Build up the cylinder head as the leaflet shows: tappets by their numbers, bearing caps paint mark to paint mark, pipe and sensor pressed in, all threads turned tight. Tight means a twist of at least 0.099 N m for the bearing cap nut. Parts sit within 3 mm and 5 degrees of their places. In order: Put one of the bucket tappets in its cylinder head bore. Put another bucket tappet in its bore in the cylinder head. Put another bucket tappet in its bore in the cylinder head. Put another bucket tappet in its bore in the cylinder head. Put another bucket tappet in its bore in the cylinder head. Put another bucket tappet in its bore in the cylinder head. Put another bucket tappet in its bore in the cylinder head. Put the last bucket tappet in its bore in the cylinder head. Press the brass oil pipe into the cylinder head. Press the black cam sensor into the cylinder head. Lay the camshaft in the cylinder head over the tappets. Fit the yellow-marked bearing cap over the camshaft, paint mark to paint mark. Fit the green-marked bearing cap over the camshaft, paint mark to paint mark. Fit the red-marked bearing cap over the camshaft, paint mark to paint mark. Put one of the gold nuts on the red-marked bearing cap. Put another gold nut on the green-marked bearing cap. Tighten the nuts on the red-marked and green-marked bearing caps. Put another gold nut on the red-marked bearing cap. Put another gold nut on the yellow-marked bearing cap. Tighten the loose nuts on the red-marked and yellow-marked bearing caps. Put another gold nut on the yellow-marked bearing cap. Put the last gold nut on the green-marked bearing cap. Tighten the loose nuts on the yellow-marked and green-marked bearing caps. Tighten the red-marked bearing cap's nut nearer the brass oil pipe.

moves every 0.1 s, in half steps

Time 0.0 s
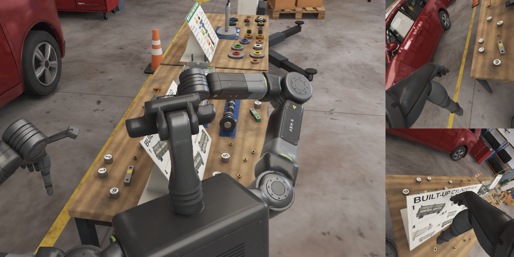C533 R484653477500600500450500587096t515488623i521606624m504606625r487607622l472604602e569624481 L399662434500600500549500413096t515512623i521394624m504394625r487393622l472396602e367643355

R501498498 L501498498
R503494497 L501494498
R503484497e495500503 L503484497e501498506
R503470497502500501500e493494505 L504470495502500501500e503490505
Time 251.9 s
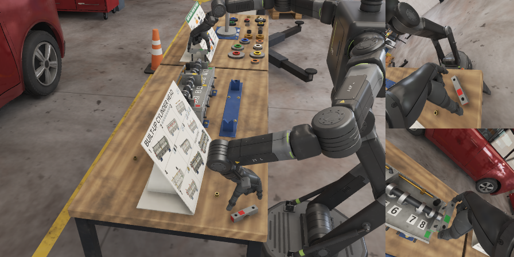C533 R506665676508600499402508518060t516497624i515599625m506545562r490543556l478541551e604604671 L539703453493600496412493453071t515512623i515396624m507456574r490460566l479461560e584621426

hold
hold
hold
Rt502528501 L503512497499500502500
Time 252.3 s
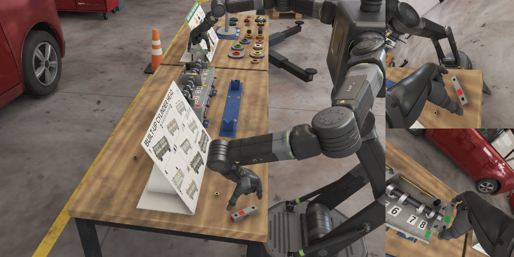C533 R506664676508600499402508518060t514497625i515599625m506545562r490543556l478541551e603604671 L539703452493600496412492453071t515512623i515396624m507456574r490460566l479461560e584621426

L501528496
L501534496
L503532497
L503528500
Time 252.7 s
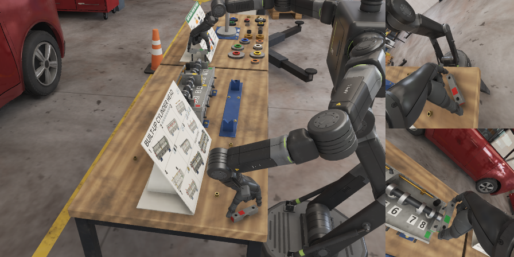C533 R505664676508600499402508518060t515497625i515599625m506545562r490543556l478541551e603604671 L539711452493600496412492453071t515512623i515396624m507456574r490460566l479461560e583624428

L503522500
L502512501
hold
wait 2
Lt500496501i500505501
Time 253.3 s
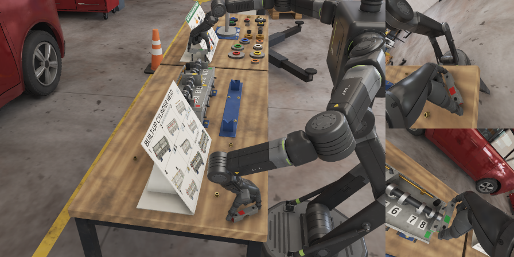C533 R506664676508600499402508518060t515497625i515599625m506545562r490543556l478541551e603604671 L539713452493600496412492453071t515512623i515396624m507456574r490460566l479461560e582625429

hold
Lt500496501i500499500
L501498498t500491502i500502500m500500499
R503498500 Lt500481504i500512503m500500497r500500498l500500498
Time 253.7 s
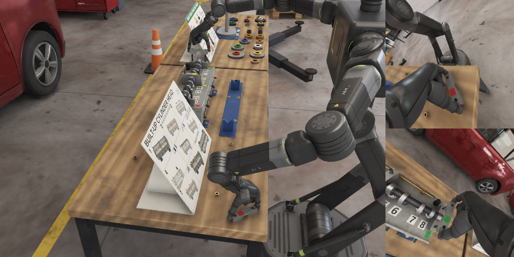C533 R506664676508600499402508518060t515497625i515599625m506545562r490543556l478541551e603604671 L539713452493600496412492453065t515509624i515400626m507456574r490460566l479461560e582625429

Lt500473503i500523503r500500497
Lt501472503i501524503m500500497l501500497
Lt501472503m500500497r500500497
Lm500500497r500500497l501499497
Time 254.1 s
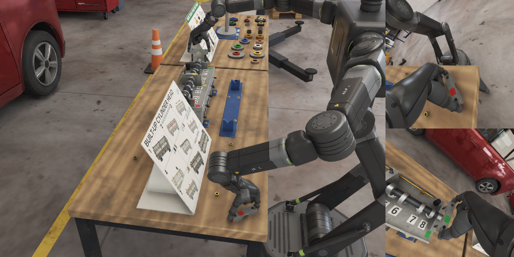C533 R506665676508600499402508518060t515497625i515599625m506545562r490543556l478541551e604604671 L539713452493600496412492453062t515507625i515403626m507456570r490460562l479461557e582625429

Lm500500497
Lm500500497r500499497l500500498
Lm500500497l500500498
L503496500
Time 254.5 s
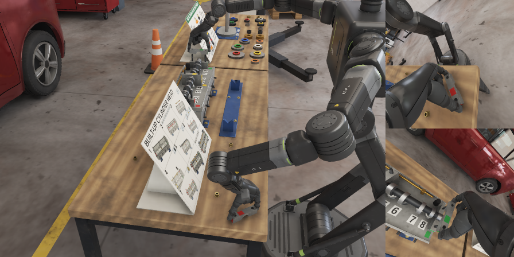C533 R506665676508600499402508518060t515497625i515599625m506545562r490543556l478541551e604604671 L539713452493600496412491453062t515507625i515403626m507456566r490459559l479460554e582625429

L503488500m500500497r500499497l500499498
L502468501500498500500
L501446506500494500500
L497424516500482500500m500499499r500499499l500499499e511466483
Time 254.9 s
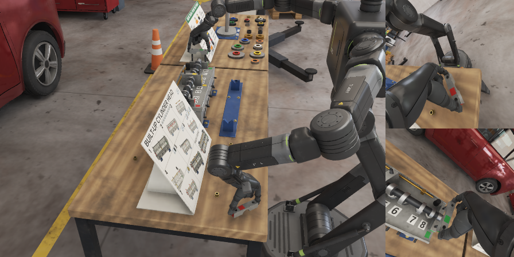C533 R506665676508600499402508518060t515497625i515599625m506545562r490543556l478541551e604604671 L539705452493600495414492450062t515506625i515403626m507456563r490458556l478459552e584622427

L489410530500468500500e514464483
L485414544500462500500e506472489
L480428556501462498500
L476438565503462500500
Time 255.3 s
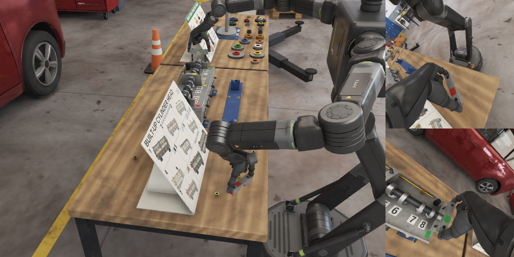C533 R506665676508600499402508518060t515497625i515599625m506545562r490543556l478541551e604604671 L535688462495600494431492428062t515506625i515403626m507455563r490458556l478458551e585616424

L475448570502462501500
L474454574500460500500
L473458575500460500500
L473462578500460500500
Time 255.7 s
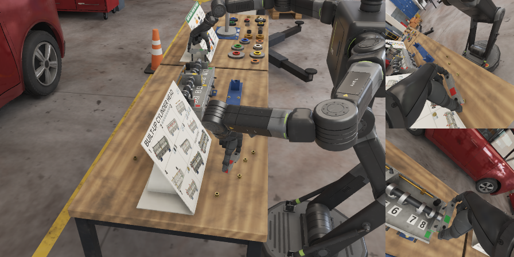C533 R506665676508600499402508518060t515497625i515599625m506545562r490543556l478541551e604604671 L529679478497600492454491411062t515506625i515403626m507455563r490458556l478458551e582615426

L472464580500462500500
L470466581502462501500e471494520
Re498492499 L470468581502462501500
L470468581502460501500
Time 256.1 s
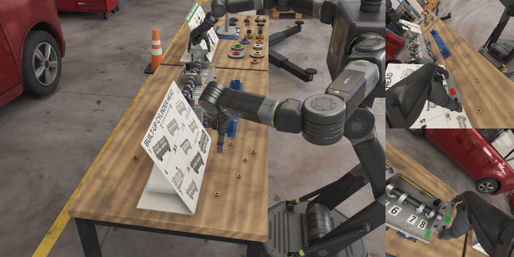C533 R506665676508600499402508518060t515497625i515599625m506545562r490543556l478541551e604603671 L522672496499600492481492402062t515506625i515403626m507455563r490458556l478458551e576615430

L470468581500460500500
L472468580500462500500
L472466580502462501500
L470466581502460501500
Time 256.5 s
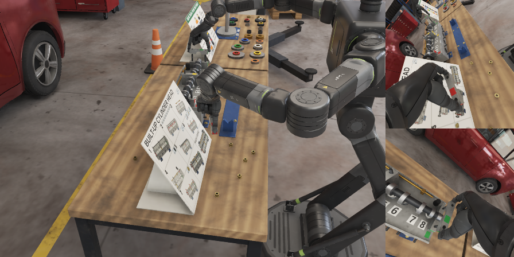C533 R506665676508600499402508518060t515497625i515599625m506545562r490543556l478541551e603602671 L515666513502600492510492401062t515506625i515403626m507455563r490458556l478458551e569614437

L470468581502460501500
L472468580502462501500
L472468580500462500500
L470468581499460502500e459474557
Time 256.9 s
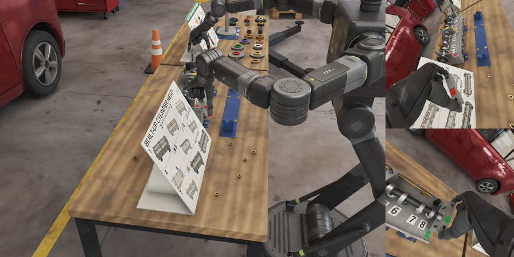C533 R506665676508600499402508518060t515497625i515599625m506545562r490543556l478541551e604602671 L508660531504600492538491408062t515506625i515403626m507455563r490458556l478458551e560612447

L470466579499460502500
L472466580502460501500
L472468580502460501500
L470468579500460500500
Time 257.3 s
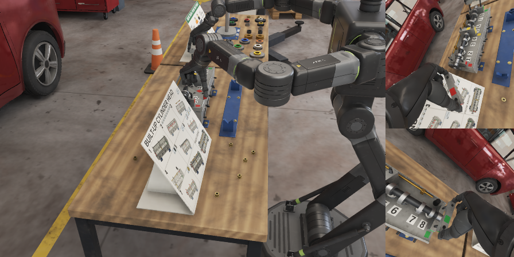C533 R506665677508600499402508518060t515497625i515599625m506545562r490543556l478541551e604603671 L501653549506600494563491423062t515506625i515403626m507455563r490458556l478458551e552607462

L471470577500462500500
L473474575500462503500
L474480574500460503500
L475488570502460501500
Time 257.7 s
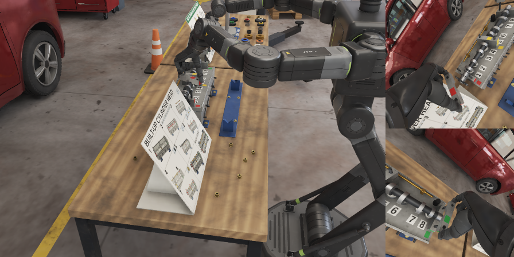C533 R506665677508600499402508518060t515497625i515599625m506545562r490543556l478541551e604603671 L496649563507600495581492441062t515506625i515403626m507455563r490458556l478458551e547603480

L476498565500460500500e493484592
L479512558499462502500
L481524552500462503500t502473502i500522502r500499500
L486546540502464501500
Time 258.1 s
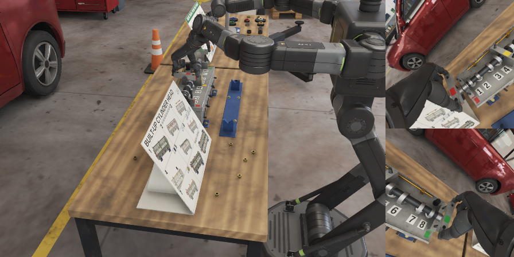C533 R506665677508600498402508518060t515497625i515599625m506545562r490543556l478541551e604603671 L490653578508600498595492470062t516506625i515403626m507455563r490457556l478458551e546601499

L490562525502468501500
L497558510499480502500
L500544500499492502500
L503522497
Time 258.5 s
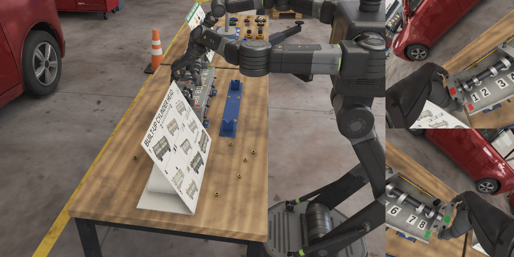C533 R506665677508600498402508518060t515497625i515599625m506545562r490543556l478541551e604603671 L489664581508600498598492483061t516505625i515403626m507455563r490457556l478458551e547607507

L503506497
L503496497502500501500
Lt500474502
hold
hold
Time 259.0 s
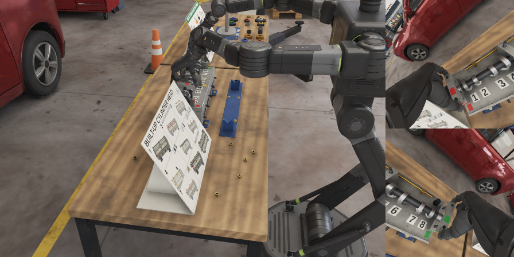C533 R506665677508600498402508518060t515497625i515599625m506545562r490543556l478541551e604603671 L489665581508600499598492483061t516505625i515403626m507455563r490457556l478458551e547608507

hold
L501498496
L501498493
Lt499474502
hold
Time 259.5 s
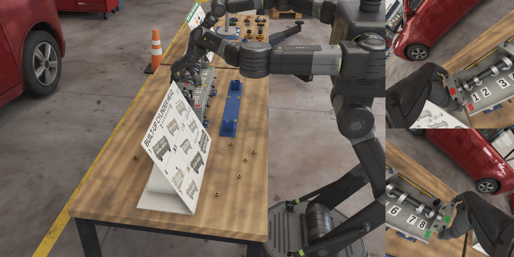C533 R506665677508600498402508518060t515497625i515599625m506545562r490543556l478541551e604603671 L489665580508600499598492483061t516505625i515403626m507455563r490457556l478458551e547608506

hold
L501498496500502500500
L501500493
L499504492500502500500
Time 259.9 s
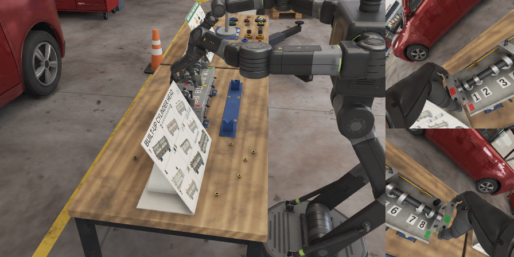C533 R506665677508600498402508518060t515497625i515599625m506545562r490543556l478541551e604603671 L488665580508600499598492482061t515505625i515402626m507455563r490457556l478458551e547608506

L499508492500504500500
L501514493
L503520497
L503524497
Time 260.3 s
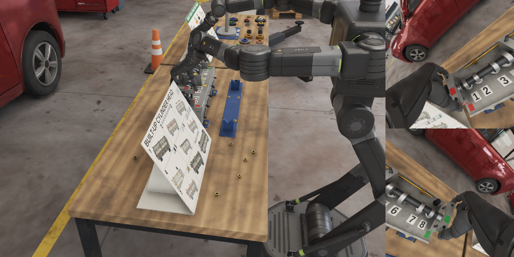C533 R506665677508600498402508518060t515497625i515599625m506545562r490543556l478541551e604603671 L488669580508600498598492480061t516505625i515402626m507455563r490457556l478458551e547610505

L501526496
L501528496t498474502i502523502e502512510
L503526497e502508510
L503514497
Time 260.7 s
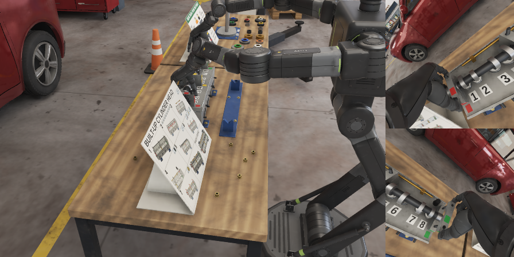C533 R506665677508600498402508518060t515497625i515599625m506545562r490543556l478541551e604602671 L488675580508600498598492480061t516505625i516403626m507455563r490457556l478458551e548613506

hold
hold
R500500497500496500500
R499502494
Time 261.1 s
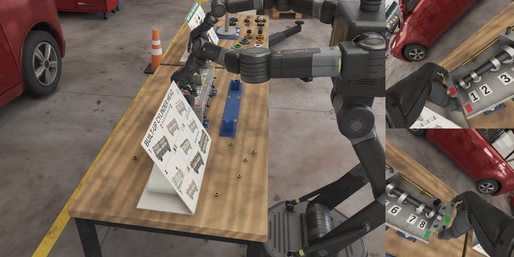C533 R506665677508600498402508516060t515497625i515599625m506545562r490543556l478541551e603603671 L488675580508600498598492480061t516505625i516403626m507455563r490457556l478458551e548613506

R499506494500496500500
R499510494
R501518496
R503526497
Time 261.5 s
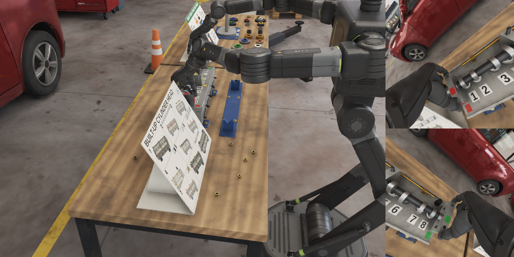C533 R505668676508600498401508515060t515497625i515599626m506545562r490543556l478541551e603604671 L488675579508600498598492480061t516505625i516402626m507455563r490457556l478458551e548613506

R503532497
R501524498
R501522498
R503520497
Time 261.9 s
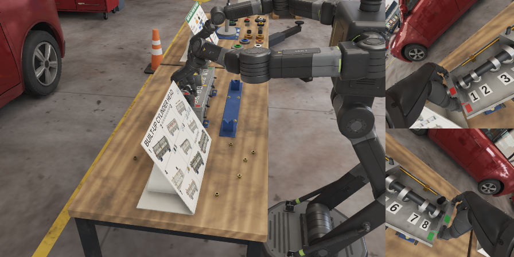C533 R505674676508600498401508515060t516497625i515599626m506545562r490543556l478541551e602607670 L488675580508600498598492480061t516505625i516403626m507455563r490457556l478458551e548613506

R503510497
R501500498
hold
Rt499528501
Rt499521501i501481503 Lt498481502i500518502
